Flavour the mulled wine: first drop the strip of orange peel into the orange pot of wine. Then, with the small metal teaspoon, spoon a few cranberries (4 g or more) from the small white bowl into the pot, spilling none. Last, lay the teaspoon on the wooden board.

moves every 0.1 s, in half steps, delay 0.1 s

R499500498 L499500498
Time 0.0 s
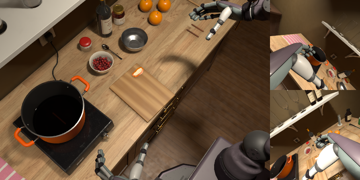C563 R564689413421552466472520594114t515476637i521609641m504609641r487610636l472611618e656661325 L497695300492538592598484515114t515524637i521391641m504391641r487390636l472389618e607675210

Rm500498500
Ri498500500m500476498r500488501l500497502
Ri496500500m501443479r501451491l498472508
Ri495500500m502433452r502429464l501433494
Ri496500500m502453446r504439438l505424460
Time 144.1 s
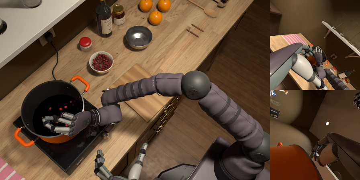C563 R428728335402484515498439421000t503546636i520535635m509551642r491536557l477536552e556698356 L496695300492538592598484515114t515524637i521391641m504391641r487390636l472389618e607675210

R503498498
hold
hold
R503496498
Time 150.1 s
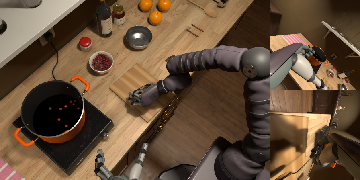C563 R506780388430556544456515411000t503546636i520535635m509551642r491536557l477536552e596669360 L496695300492539592598484515114t515524637i521391641m504391641r487390636l472389618e607675210

R499524498503500494500
R498530497505500493500
R499530498505500493500
R498524497505500493500
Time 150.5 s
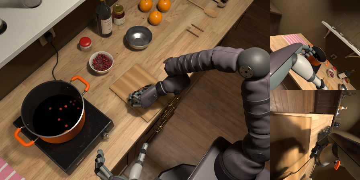C563 R506784387432557545457518412000t503546636i520535635m509551642r491536557l477536552e594670360 L496695300492539592598484515114t515524637i521391641m504391641r487390636l472389618e607675210

R499518498
R501512497502500496500
R502510499
R502506499501500497500
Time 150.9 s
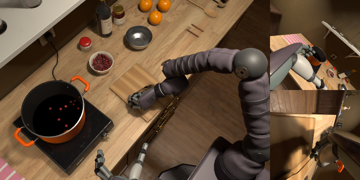C563 R505788387433558546458521412000t503546636i520535635m509551642r491536557l477536552e591671361 L496695300492539592598484515114t515524637i521391641m504391641r487390636l472389618e607675210

R500504500
R500502500502500499500
hold
hold
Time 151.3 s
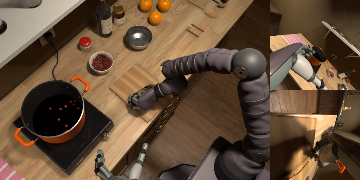C563 R505788387434559547458522412000t503546635i520534634m509551642r491536557l477536552e591671361 L496695300492538592598484515114t515524637i521391641m504391641r487390636l472389618e607675210

hold
hold
hold
hold
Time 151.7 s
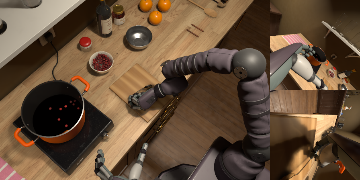C563 R505789387434559547458522412000t503547635i520534634m509551642r491536557l477536552e591671361 L496695300492538592598484515114t515524637i521391641m504391641r487390636l472389618e607675210

R499498498
hold
hold
Rt514517492i500501500m497484490r500500501l500499500
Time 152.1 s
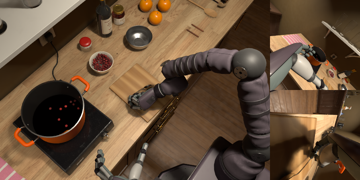C563 R505789387434559547458522412000t503547635i520534634m509551642r491536557l477536552e591671361 L496695300492539592598484515114t515524637i521391641m504391641r487390636l472389618e607675210

Rt510502498i502511503m497494494r500498505l501498504
Rt510483503i503520505m498506498r500498506l501497508
Rt508476505i503524506m498510499r500496509l500499507
R502500499t508478505m499508499r500497508l500499506
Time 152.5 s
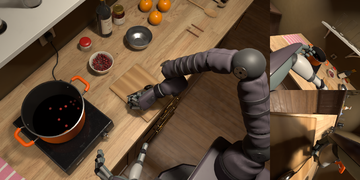C563 R505789387434559547458522412000t510539636i522549638m507554640r491534562l478533558e591671361 L496695300492539592598484515114t515524637i521391641m504391641r487390636l472389618e607675210

Rt503488502r500499506l500499504
Ri501506501r500500503
Rt501499500i502507501l500499501
hold
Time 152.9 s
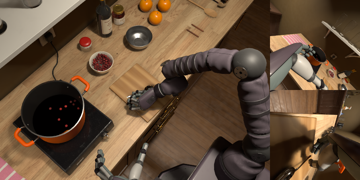C563 R505788388434559547458522412022t515522640i523557639m507561640r491532570l478532563e591671361 L496695300492538592598484515114t515524637i521391641m504391641r487390636l472389618e607675210

Ri502507502
Ri502508502
hold
Ri502508503
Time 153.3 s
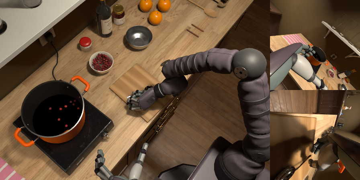C563 R505788388434559547458522412023t515522640i523559639m507561640r491532570l478532563e591671361 L496695300492538592598484515114t515524637i521391641m504391641r487390636l472389618e607675210

Ri502509503
hold
hold
R501484497501500502500t500489500i502522502m500512500
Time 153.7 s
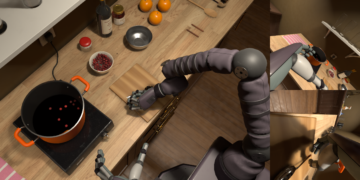C563 R505788388434559547458522412023t515522640i523560640m507561640r491532570l478532563e591671361 L497695300492538592598484515114t515524637i521391641m504391641r487390636l472389618e607675210

R501460497503500505500t500479500i502529501m500522500
R503430498505500509500i502533499
R509408504505500513500i499514498
R527404519506500515500i498498500
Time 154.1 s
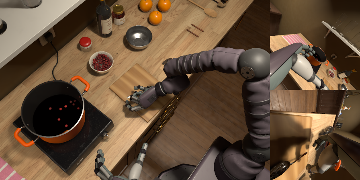C563 R505781388432556548457522413068t515503640i526591640m507582641r491532570l478532563e594669359 L496695300492539592598484515114t515524637i521391641m504391641r487390636l472389618e607675210

R544410537507502517500i498490501
R560422551507502517500
R568428558506502515500i500496500
R571432563505500513500
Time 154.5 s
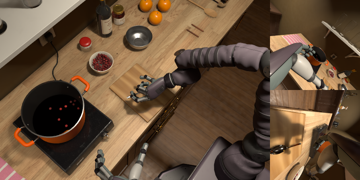C563 R512766394428547550454522414067t515501640i523583641m507583640r491532570l478532563e608664356 L496695300492538592598484515114t515524637i521391641m504391641r487390636l472389618e607675210

R574436564506500510500
R572438565506500510500
R569442559505500509500
R561450553504502507500
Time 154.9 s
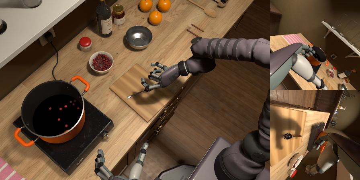C563 R524755404425541552453521414067t515501640i524583641m507583640r491532570l478532563e621662354 L497695300492538592598484515114t515524637i521391641m504391641r487390636l472389618e607675210

R546460540503500505500
R528474525
R514486513501500502500
hold
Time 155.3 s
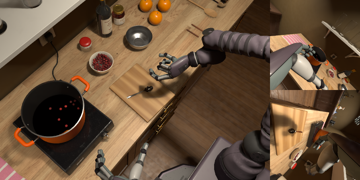C563 R531749411423538552452521415067t515501640i524583641m507583640r491532570l478532563e628661353 L497695300492538592598484515114t515524637i521391641m504391641r487390636l472389618e607675210

hold
hold
L486494508494500494500
L472488519487498489500
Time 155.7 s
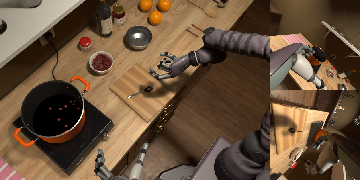C563 R532749411424538552452521415067t515501640i524583641m507583640r491532570l478532563e628661353 L497695300492539592598484515114t515524637i521391641m504391641r487390636l472389618e607675210

L449480532477498481500
L435476543470498476500
L427472549465498472500
L423470551463498473500
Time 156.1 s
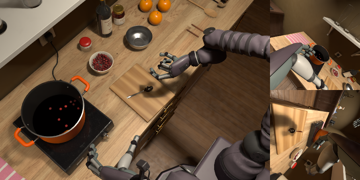C563 R532749411424538552452521415067t515501640i524583641m507583640r491532570l478532563e628661352 L489693306496551586595476519114t515524637i521391641m504391641r487390636l472389618e600667219

L422470552463498473500
L422470552465498472500
L422472550465496472500
L428474547468496472500
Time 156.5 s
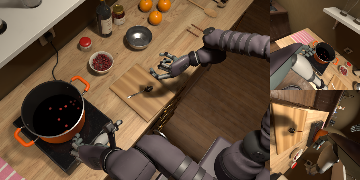C563 R532749411424538552452521415067t515501640i524583641m507583640r491532570l478532563e628661352 L475689315507570571589464527114t515524637i521391641m504391640r487390636l472389618e573655233

L437478539473498477500
L452480528481498483500e334512474
L471482514490498490500e381516467
L487486505
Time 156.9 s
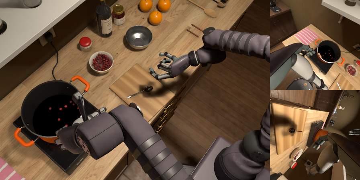C563 R531749411424538552452521415067t515501640i524583641m507583640r491532570l478532563e628661352 L467687320514578561584458534114t515524637i521391641m504391640r487390636l472389618e552655234

L498490501
hold
hold
hold
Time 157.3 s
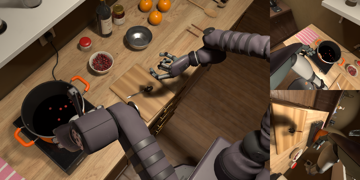C563 R531749411424538552452521415067t515501640i524583641m507583640r491532570l478532563e628661352 L466685321515578560584458535114t515524637i521391641m504391640r487390636l472389618e543656230

hold
hold
L503500498
hold
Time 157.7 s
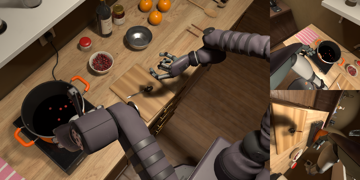C563 R531749411424538552452521415067t515501640i524583641m507583640r491532570l478532563e628661352 L466686321515578560584457534114t515524637i521391641m504391640r487390636l472389618e543656230

hold
L502498496
hold
hold
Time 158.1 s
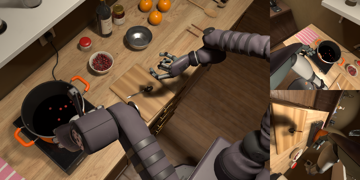C563 R531749411424538552452521415067t515501640i524583641m507583640r491532570l478532563e628661352 L466686321515578560584458534114t515524637i521391641m504391640r487390636l472389618e544656231

hold
hold
hold
hold
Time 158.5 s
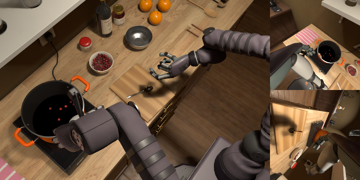C563 R531749411424538552452521415067t515501640i524583641m507583640r491532570l478532563e628661352 L466686321515578560584458534114t515524637i521391641m504391640r487390636l472389618e544656231

hold
hold
hold
hold
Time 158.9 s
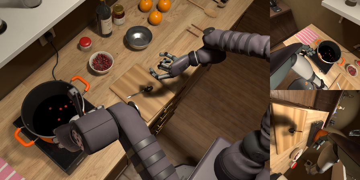C563 R531749411424538552452521415067t515501640i524583641m507583640r491532570l478532563e628661352 L466686321515578560584458534114t515524637i521391641m504391640r487390636l472389618e544656231

hold
hold
hold
hold
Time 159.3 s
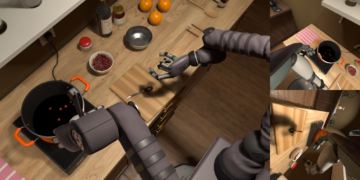C563 R531749411424538552452521415067t515501640i524583641m507583640r491532570l478532563e628661352 L466686321515578560584458534114t515524637i521391641m504391640r487390636l472389618e544656231

hold
hold
hold
hold
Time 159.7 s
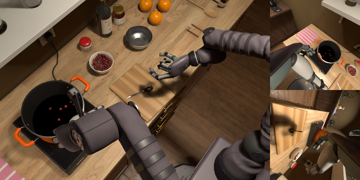C563 R531749411424538552452521415067t515501640i524583641m507583640r491532570l478532563e628661352 L466686321515578560584458534114t515524637i521391641m504391640r487390636l472389618e544656231

done
